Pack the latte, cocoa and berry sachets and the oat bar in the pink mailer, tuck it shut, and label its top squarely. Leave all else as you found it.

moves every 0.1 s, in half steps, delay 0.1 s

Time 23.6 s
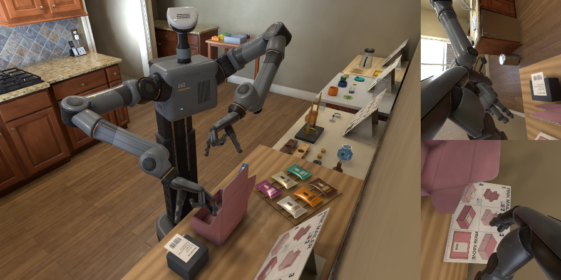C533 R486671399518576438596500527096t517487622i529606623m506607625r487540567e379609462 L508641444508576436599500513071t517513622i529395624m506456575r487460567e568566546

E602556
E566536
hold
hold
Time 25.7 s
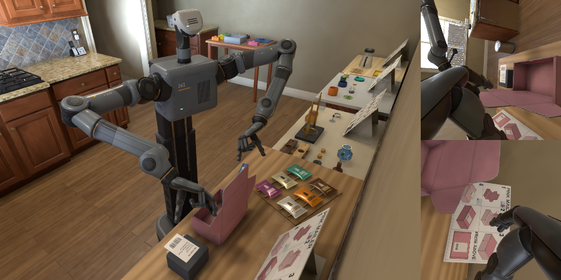C533 R486671399518576438596500527096t517487622i529606623m506607625r487540567e379609462 L541672480517578440594504533064t517508623i528400626m506456575r487460567e588591583

L567564564501488501500
L568566562501488501500
L568566562504486502500
L567566561503486503500
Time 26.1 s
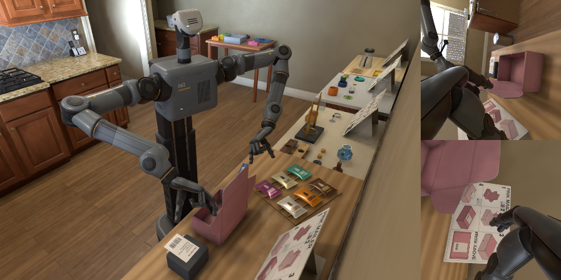C533 R486671399518576438596500527096t517487622i529606623m506607625r487540567e379609462 L555686494522579443591505542064t517508623i528400626m506456575r487460567e587601600

L568566559501488501500
L568568559501488501500
L567566558503486503500
L570568558503486503500
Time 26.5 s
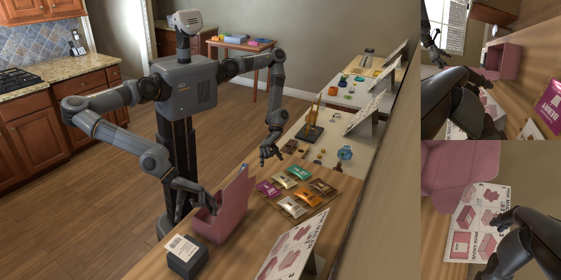C533 R486671399518576438596500527096t517487622i529606623m506607625r487540567e379609462 L570700506525580446586506550064t517508623i528400626m506456575r487460567e583608612

L570568555501486501500
L566564554501486501500
L560558548501488501500
L547544536501492501500
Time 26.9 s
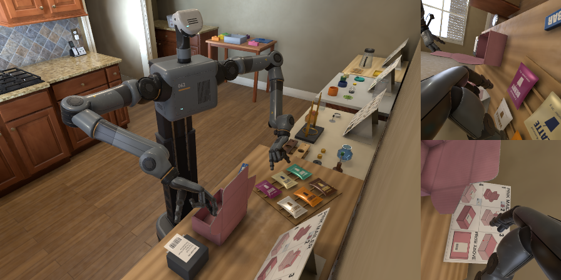C533 R486671399518576438596500527096t517487622i529606623m506607625r487540567e379609462 L585714518529581450581507558064t517508623i528400626m506456575r487460567e581613617

L529528522503494500500
L514514512
hold
hold
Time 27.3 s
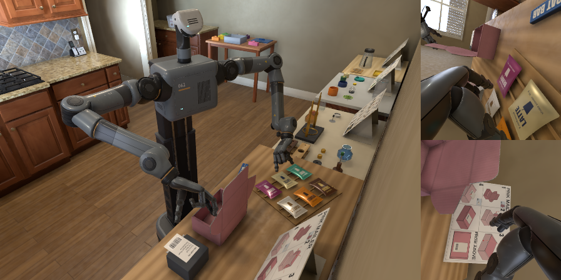C533 R486671399517576438596500527096t517487622i529606623m506607625r487540567e379609462 L590719523530582452579507561064t517509623i528400626m506456575r487460567e580616617

hold
L501508499
L504518496e506514489
L507536493499498501500e505530487
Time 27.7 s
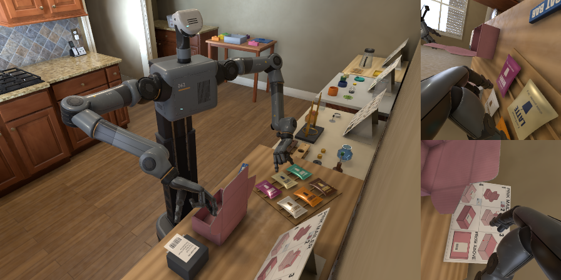C533 R486671399518576438596500527096t517487622i529606623m506607625r487540567e379609462 L590721523531582452579507561064t517509623i528400626m506456575r487460567e581616617

L509550492e503542486
L507554493
L506552495
L503544497
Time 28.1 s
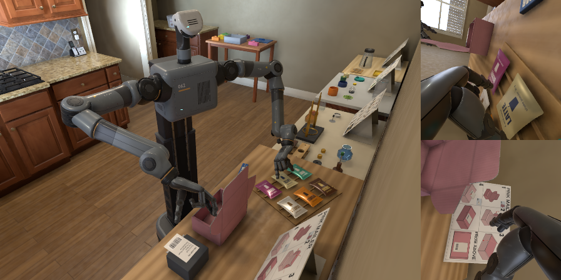C533 R486671399517576438596500527096t517487622i529606623m506607625r487540567e379609462 L592731521530582451578508562064t517509623i528400626m506456575r487460567e582624614

L500538500
L499534501
L500530500
L500520500
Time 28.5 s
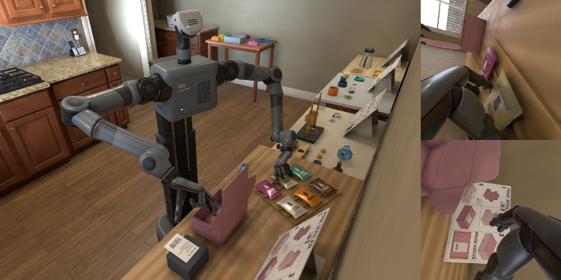C533 R486671399518576438596500527096t517487622i529606623m506607625r487540567e379609462 L592739521530582451578508562064t517509623i528400626m506456575r487460567e581632611

L500512500
L501510501i500498499
hold
hold
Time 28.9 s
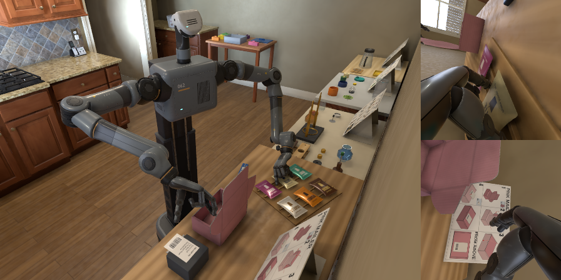C533 R485671399518576438596500527096t517487622i529606623m506607625r487540567e379609462 L592740520531582451578508562065t516510623i528401626m506456575r487460567e581634611

L503506503t502497501
L503504503t502490501i500504499
L503502503t501485501i499509499
L501502501
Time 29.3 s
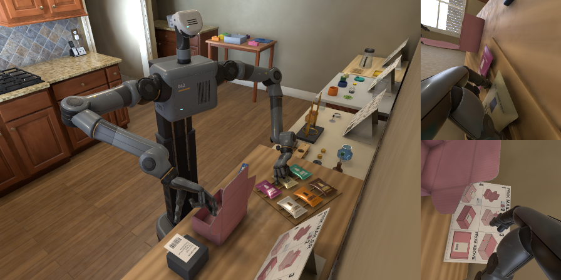C533 R486671399518576438596500527096t517487622i529606623m506607625r487540567e379609462 L592740521531582451578508562062t516506623i528400625m506456575r487460567e581634611

Lt501487500i499512500
L501502501t502497500i500505501
Lt502490501i499513502m500500498r500500498
L501500501t502483501i498520501m500500497r500500497
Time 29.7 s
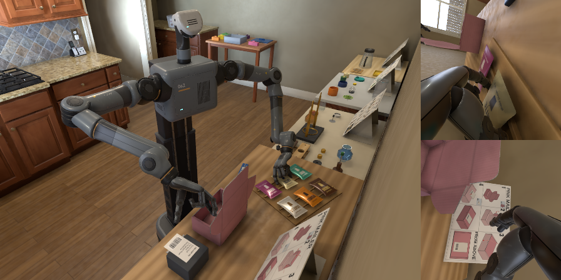C533 R486671399518576438596500527096t517487622i529606623m506607625r487540567e379609462 L592740520530582451578508562051t515498623i528406624m506456575r487460567e581633611

L501492501t502480500i498522500
L501478501t502479500i498522500m500500497r500500497
L497454500m500500497r500500497
L489436500m500500497
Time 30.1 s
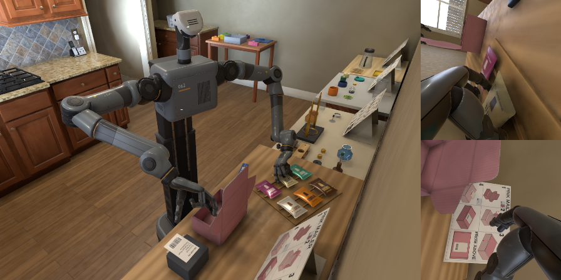C533 R486671399517576438596500527096t517487622i529606623m506607625r487540567e379609462 L592737521530582452578508562046t515495624i527411625m506456571r487460563e581631612

L463432493500498500500i499517499m500500497r500500497
L435440486500496500500
L414452481501494501500t502482499m500500497r500500497
L403460478501494501500
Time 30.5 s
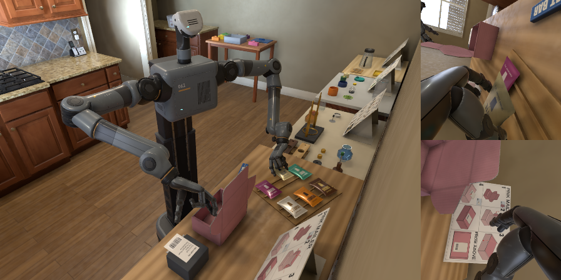C533 R486671399517576438596500527096t517487622i529606623m506607625r487540567e379609462 L583723519532582452577507564043t515494624i527413625m506456568r487460560e580623617

L398466475501494501500m500500497r500499498
L398468472500492500500
L399466468500492500500
L402466462501492501500m500499498r500499499
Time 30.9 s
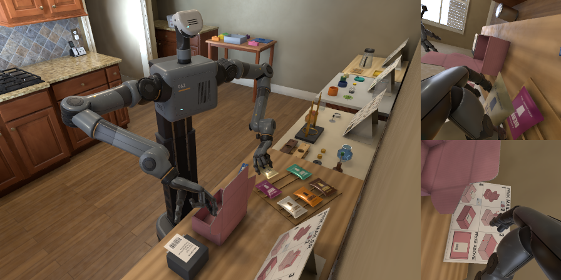C533 R486671399517576438596500527096t517487622i529606623m506607625r487540567e379609462 L561716513533583455573507568042t515493624i527413625m506456565r487459558e572632626

L404466455501492501500
L406464451500490503500
L407466447500490503500
L412470443501490501500
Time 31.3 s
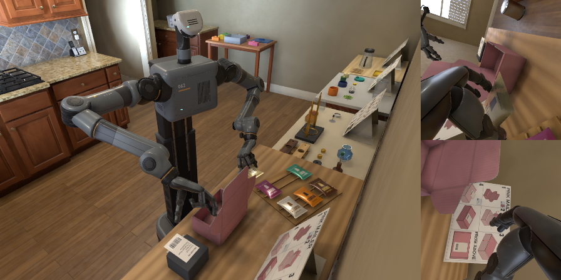C533 R486671399517576438596500527096t517487622i529606623m506607625r487540567e379609462 L541708503535584458568508573042t515493624i527413625m506455563r487458557e562652626

L416478433501490501500
L421488423503490503500e439592407
L429498414503490503500e439580396
L436508407501488504500
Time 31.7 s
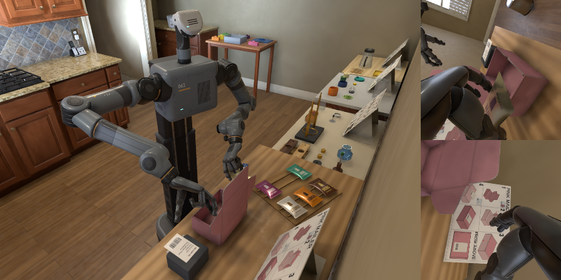C533 R486671399517576438596500527096t517487622i529606623m506607625r487540567e379609462 L523705488537585462563507578042t515492624i527413625m506455563r487458557e550673610

L446516403500488503500
L453522402501490501500
L459524405501490501500
L463524412501490504500
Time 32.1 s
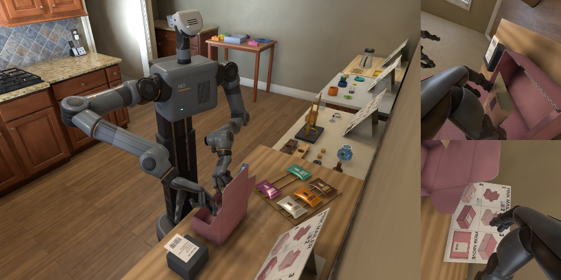C533 R486671399517576438596500527096t517487622i529606623m506607625r487540567e379609462 L512708467539586467556506583042t515492624i527413625m506455563r487458557e538683587

L473518435500492503500e483498431
L485512460e509492454
L497506481499498501500e514494477
Le507498493
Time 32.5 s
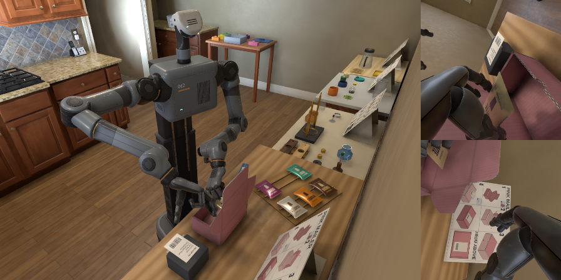C533 R486671398517576438596500527096t517487622i529606623m506607625r487540567e379609462 L506712455540586470551506586042t515492624i527413625m506455563r487458557e533684571

hold
hold
hold
hold
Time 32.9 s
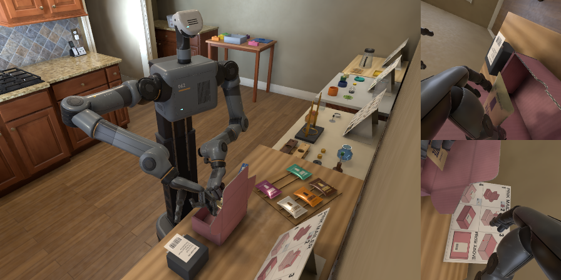C533 R486671399518576438596500527096t517487622i529606623m506607625r487540567e379609462 L507712455539587469551507586042t515492624i527413625m506455563r487458557e534683570

L501502501
hold
L501500501
hold
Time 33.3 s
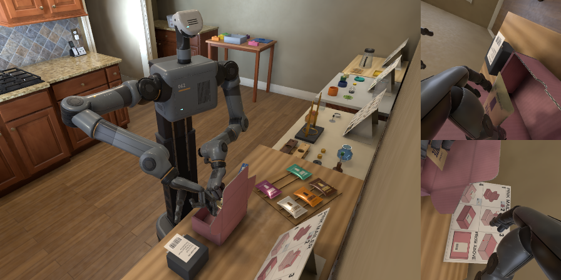C533 R486671399518576438596500527096t517487622i529606623m506607625r487540567e379609462 L507712455539587469551507586042t515492624i527413625m506455563r487458557e534684571

hold
L501510501
L501522501
L503542503503500500500
L503558503504500502500
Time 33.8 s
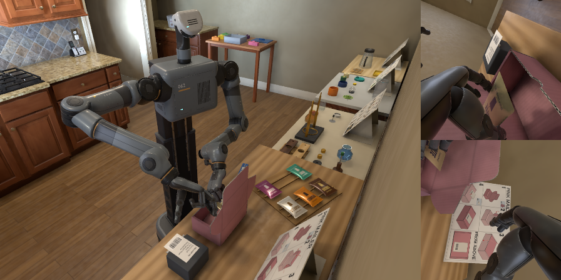C533 R486671399518576438596500527096t517487622i529606623m506607625r487540567e379609462 L507715455540587470551507586042t515492624i527413625m506455563r487458557e534684571

L503572506503500503500
L503574506e506498503
L501566504501500501500e517494495
L503556503
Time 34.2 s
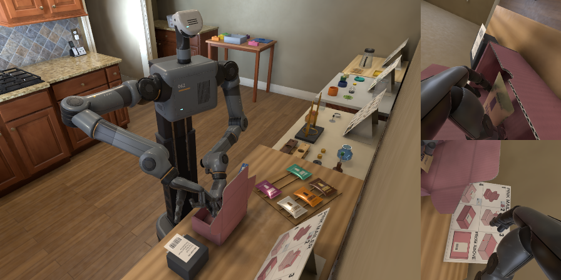C533 R486671399518576438596500527096t517487622i529606623m506607625r487540567e379609462 L508730456539588472551506586042t515492624i527413625m506455563r487458557e534684572

L501542501
L500532500
L500520500
L500512500
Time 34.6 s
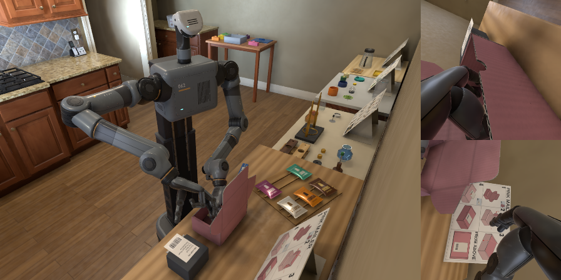C533 R486671399517576438596500527096t517487622i529606623m506607625r487540567e379609462 L508739456538588472551505586042t515492624i527413625m506455563r487458557e534684572

L500506500
hold
hold
hold
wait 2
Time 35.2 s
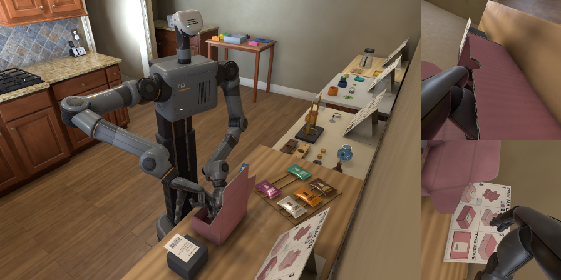C533 R486671399518576438596500527096t517487622i529606623m506607625r487540567e379609462 L508740456538588472551505586042t515492624i527413625m506455563r487458557e533684572

L499498501
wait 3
Lt501492500i500508500
L500496500t500501500i500501500
L500488500i500499500
L500476500t500501500i500499500
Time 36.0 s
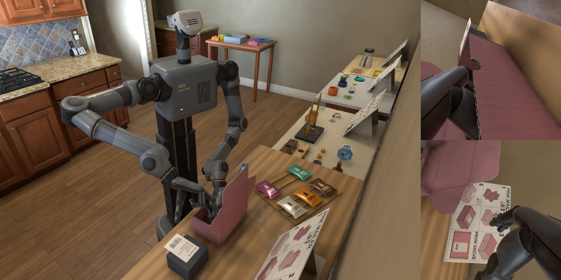C533 R486671399518576438596500527096t517487622i529606623m506607625r487540567e379609462 L508740456538588472551505586043t515494624i527413625m506455563r487458557e533684572

L500466500t500501500i500498500
L500458500t500502500i500498500
L500462500t501509500i501492500m500501504r500501504
L500472500t502511500i501491500m500502507r500502506
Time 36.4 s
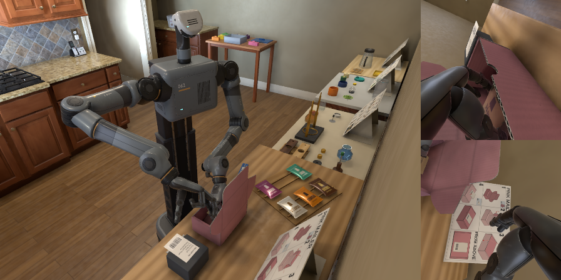C533 R486671399518576438596500527096t517487622i529606623m506607625r487540567e379609462 L508733456538588472551506586048t514497624i528409625m506455563r487458557e535683572

L500486500t502508500m500501508r500502506
Lt501502500i500499500m500500507r500501505
Lt501499500m500500505r500500504
hold
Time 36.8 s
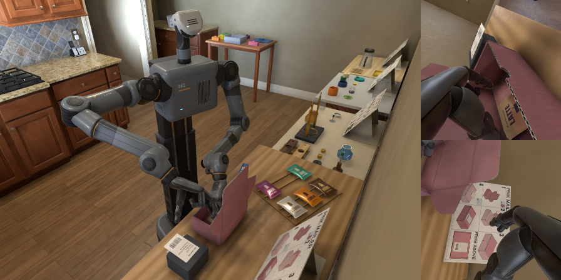C533 R486671399518576438596500527096t517487622i529606623m506607625r487540567e379609462 L508729456538588472551505586062t516507624i528401625m506456571r487460563e536683572

L500498500t500503499i500497500
L499488501m500500501r500500501
L499472501
L497446503
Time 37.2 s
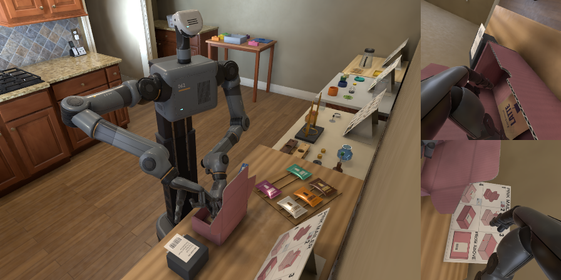C533 R486671399518576438596500527096t517487622i529606623m506607625r487540567e379609462 L507728456538588472551505586063t516507623i529399625m506457574r487460566e536683572

L497424508
L509418527500504500500
L523428549500508500500e548488535
L541452571499512499500
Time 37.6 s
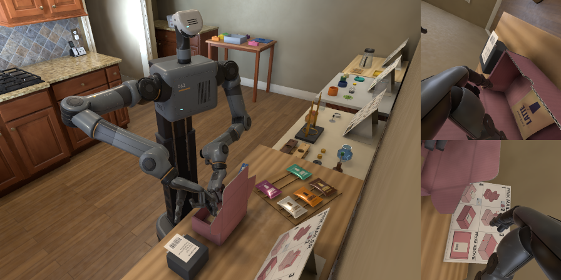C533 R486671398518576438596500527096t517487622i529606623m506607625r487540567e379609462 L508714459538588471552506585064t516508623i529399625m506456575r487460567e539682573

L553476587499516499500
L561494593499516499500
L564504593499516499500
L570510588499514499500
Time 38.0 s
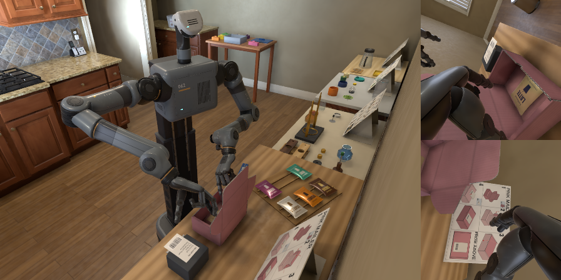C533 R486671399518576438596500527096t517487622i529606623m506607625r487540567e379609462 L518707476535587466561507579064t516508623i529399625m506456575r487460567e552677590

L576512582500514500500
L583512576501512499500
R500500500 L589510567500510497500
L594512558500506497500
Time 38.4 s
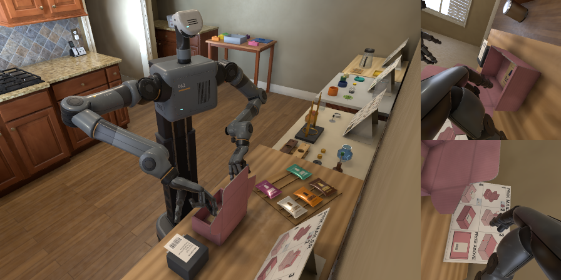C533 R486671399518576438596500527096t517487622i529606623m506607625r487540567e379609462 L534710493532587462568507573064t516508623i529399625m506456575r487460567e565660611

L598514551501506499500
L602514542
L603512533500504500500
L605512526500504500500
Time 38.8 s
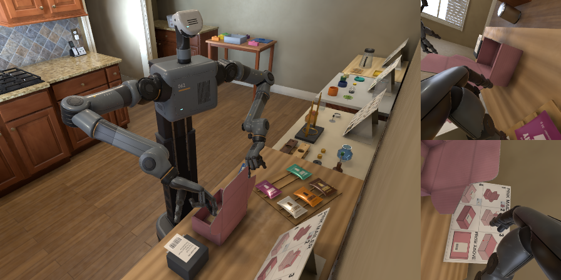C533 R486671399518576438596500527096t517487622i529606623m506607625r487540567e379609462 L554712505531586460572506570064t516509623i529399625m506456575r487460567e574638620

L605512520501504499500
L587508512
L566506507
L552506506
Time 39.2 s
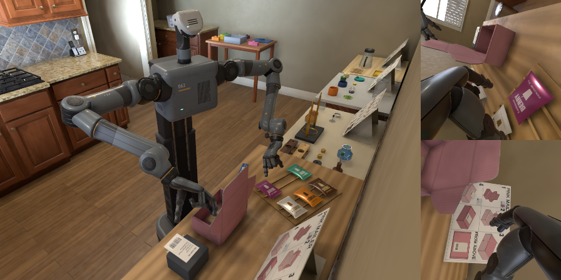C533 R486671399517576438596500527096t517487622i529606623m506607625r487540567e379609462 L575715509530586460573506568064t516509623i529399625m506456575r487460567e582620614

L551504505500502500500
L564504504
L581508502501504501500
L591512501504506502500
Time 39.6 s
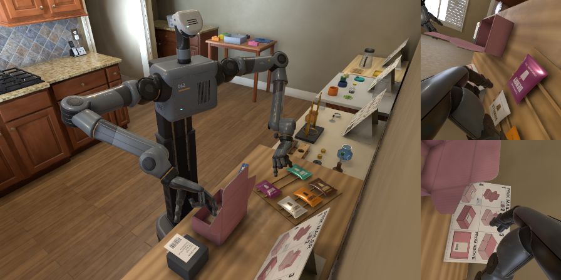C533 R486671399517576438596500527096t517487622i529606623m506607625r487540567e379609462 L588715510530586459574506567064t516509623i529399625m506456575r487460567e586610605

L603512500504506502500
L608512499503504503500
L609510495501504501500
L608510493503506500500
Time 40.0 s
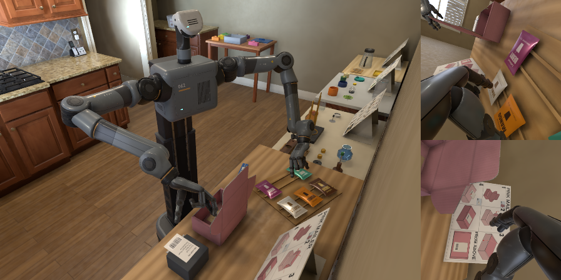C533 R486671399517576438596500527096t517487622i529606623m506607625r487540567e379609462 L609718510527587460576506564064t516509623i529399625m506456575r487460567e589609593

L605510493503506500500
L592508494501504501500
L565506497e496546466
L540504499501500499500e495536486
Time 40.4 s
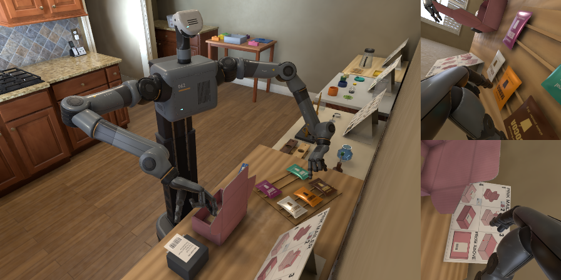C533 R486671399517576438596500527096t517487622i529606623m506607625r487540567e379609462 L631720508524588460579506561064t516509623i529399625m506456575r487460567e591618580

Le497514494
L504498502
hold
hold
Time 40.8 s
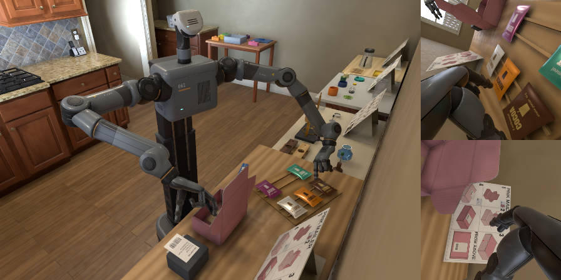C533 R486671399518576438596500527096t517487622i529606623m506607625r487540567e379609462 L636721508524588460579506561064t516509623i529399625m506456575r487460567e590622577

L503510497494500497500
L504524496489500494500
L506544497482500489500
L507560496477500486500
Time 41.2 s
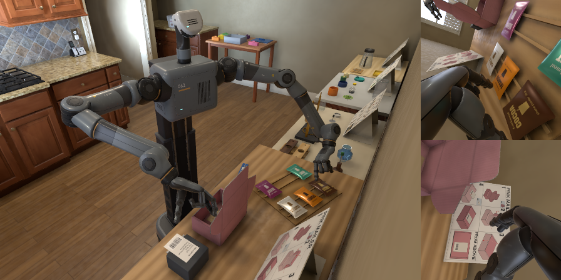C533 R486671399518576438596500527096t517487622i529606623m506607625r487540567e379609462 L636723507526586457579506561064t516509623i529399625m506456575r487460567e590625578

L507562499481500488500
L504556499490500493500
L501546499496498496500
L500540500
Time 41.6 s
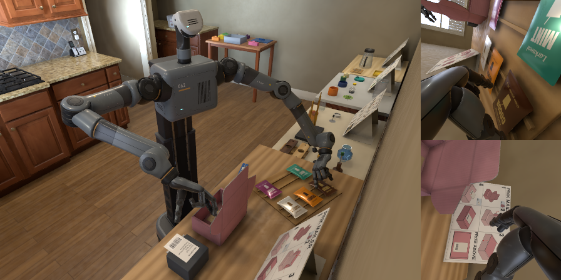C533 R486671399517576438596500527096t517487622i529606623m506607625r487540567e379609462 L638735507532578446580508559064t516509623i529399625m506456575r487460567e585640575

L500528500
L500518500
L500508500t501500500
hold
